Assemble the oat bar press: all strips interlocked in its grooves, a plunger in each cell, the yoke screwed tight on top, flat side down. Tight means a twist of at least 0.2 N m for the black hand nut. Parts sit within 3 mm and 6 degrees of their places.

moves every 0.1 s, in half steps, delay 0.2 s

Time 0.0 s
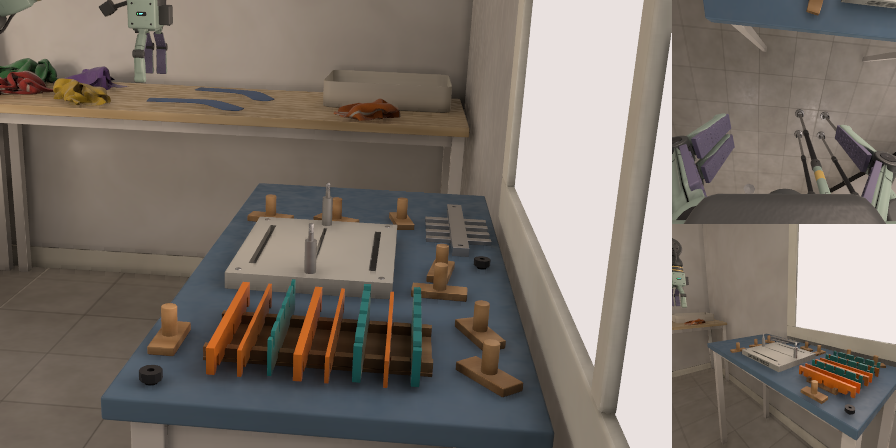C517 R413553660500600500500500400120e329526666

hold
B503499499
B512498498
B525495496
B537493493
B547490491
B555489490
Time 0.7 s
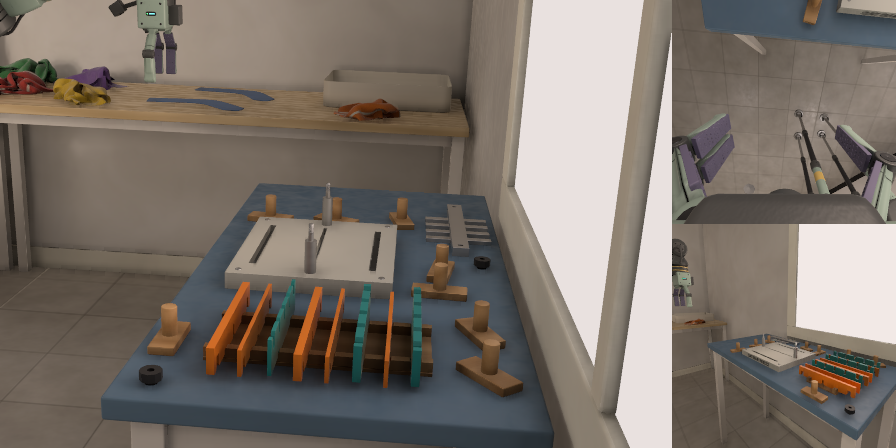C517 R420553658500600500499500400120e334526665

B560487489
B564487488
B563487488
B560488489
B557488490
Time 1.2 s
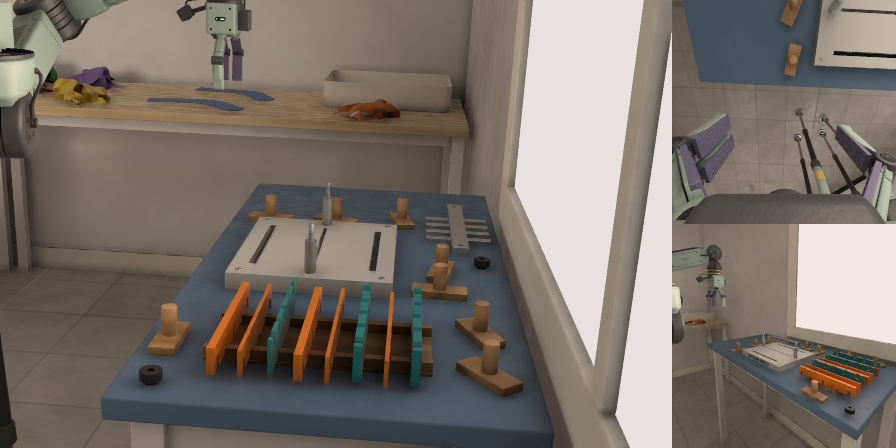C517 R455553645500600500495500400120e368526656

B549490491
B539492492
B529494494
B517496497
hold
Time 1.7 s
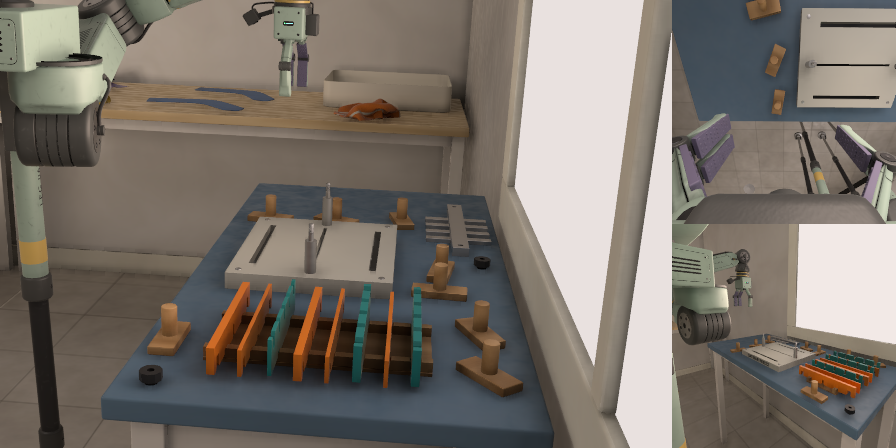C517 R485553632500600500491500400120e402526646

hold
hold
hold
hold
hold
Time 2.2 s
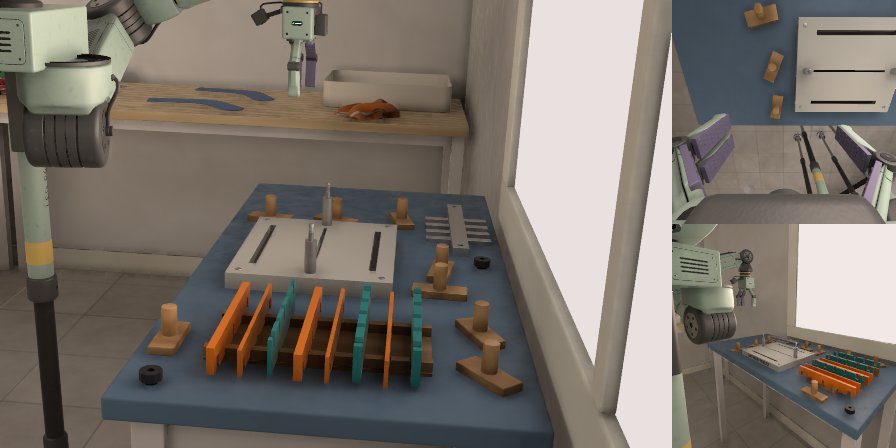C517 R486553632500600500491500400120e403526645

hold
E506512
E519535
E533560
E538568
E530554
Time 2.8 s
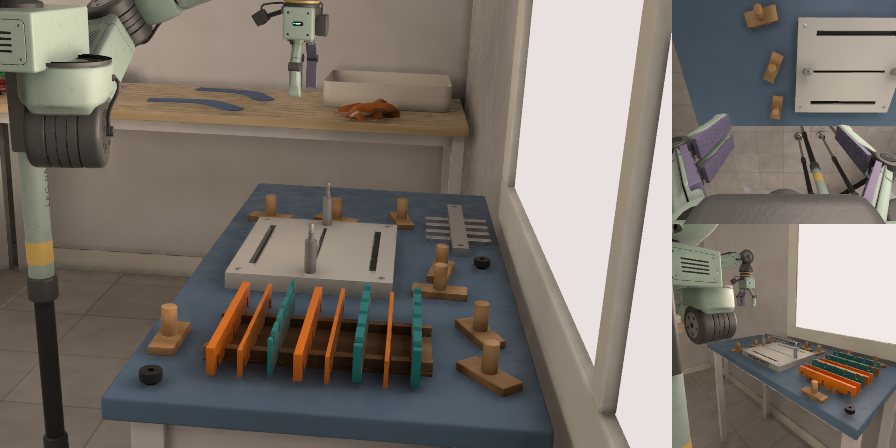C517 R486553632500600500491500400120e403526645

hold
hold
hold
hold
hold
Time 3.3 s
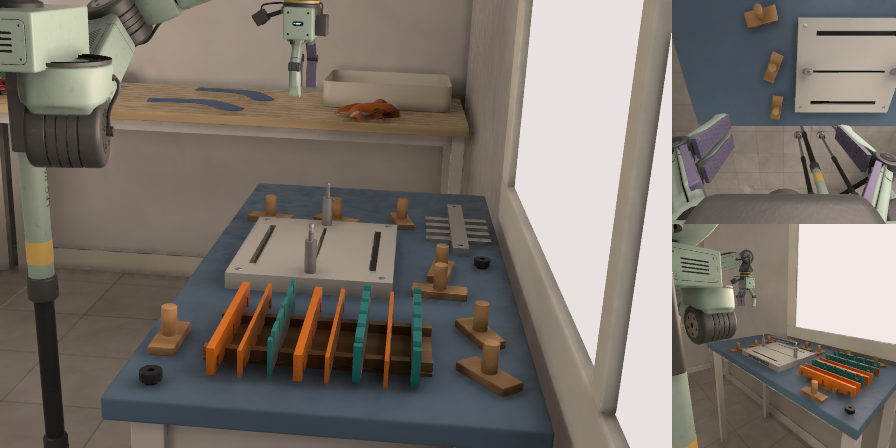C517 R486553632500600500491500400120e403526645

hold
R501500468500508500460
R502500432500518500460
R501500400500528500460e524490496
R501500381500534500460e533486493
R501500377500538500460e545486490
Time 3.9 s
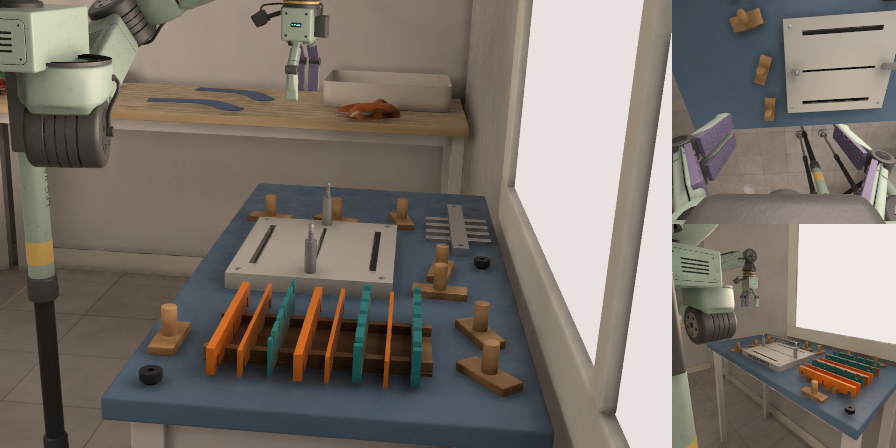C517 R487553622500600500482500402113e405526645

R503500375498542500460e557488489
R503500375498546500460e575500489
R503500375498548500460
R503504377498548500460
R501506375498550500460e587488466
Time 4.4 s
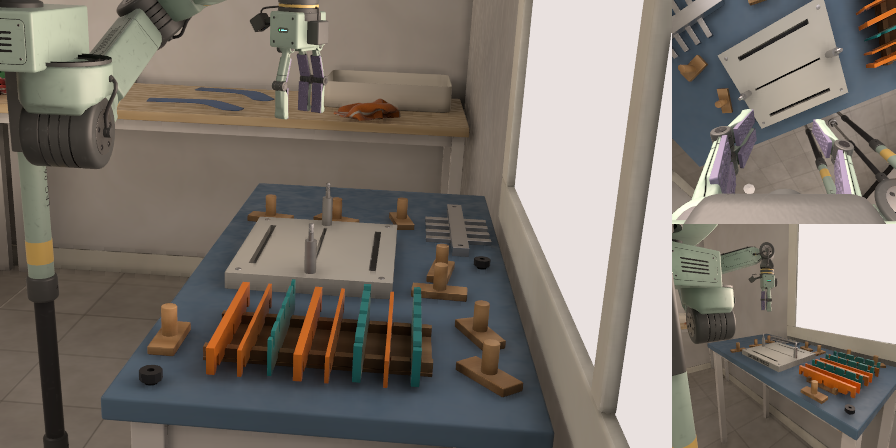C517 R487553585500600501443501418064e424523642

R501510375498550500462e597494457
R503512375498550500500e606502448
R503516375498550500500e603502440
R503520375498548500500e594494431
R501526377500546500500e589494424
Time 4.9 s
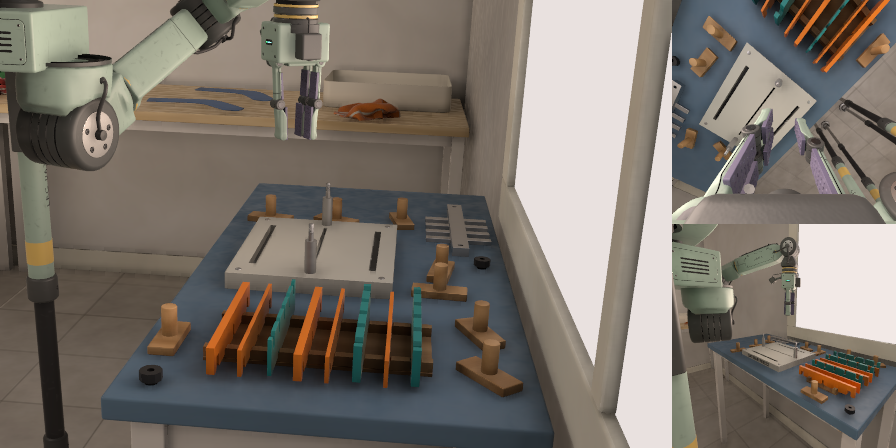C517 R488556552500600500412500453019e450521629

R503532379498544500500e585500418
R503542383498542500500e577506417
R504550387498538498500e571510415
R503564395498532498500e563518420
R503578405498526500500e555526425
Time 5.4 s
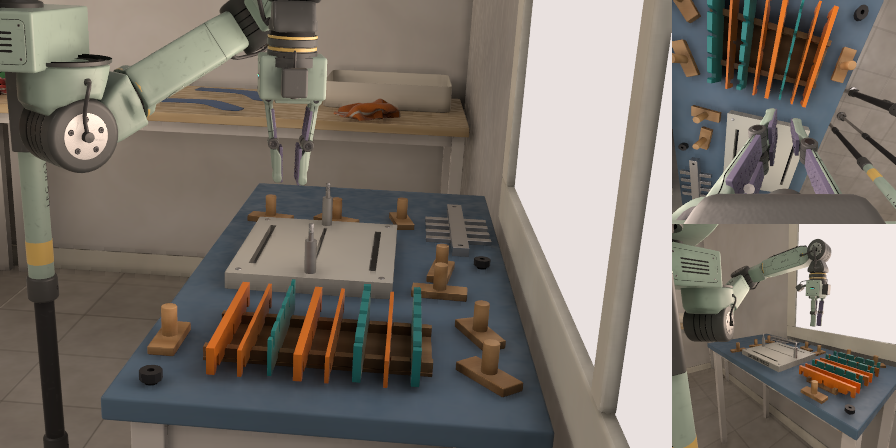C517 R488565523499600501401500488017e469521611

R503592427498520500500
R503596447498512498500
R501580472498506498500
R501556490e512524495
R502530500e502508502
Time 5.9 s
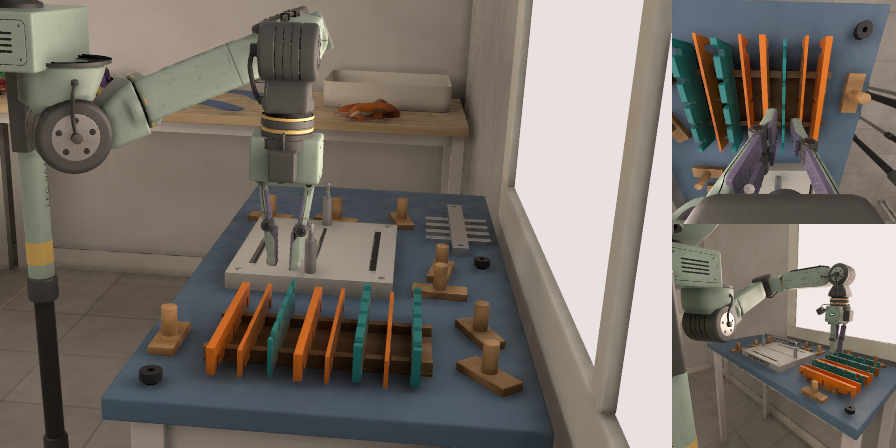C517 R488587502500600501400500508017e483529593

hold
hold
hold
R502514500
R502532500
